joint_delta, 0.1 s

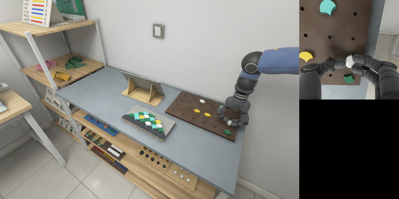R joints 115 46 -129 106 -68 10 -99, 737 -365 30, -2 -4 -100, -42 -90 4, 14, tips 0 -20 158, 15 18 160, -15 17 160. Torso joints 602. Camera 142 4 629, 78 10 -62, 13 -99 -1

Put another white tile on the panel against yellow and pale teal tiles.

R508493501502497510522486t500503499i500496498m500499499
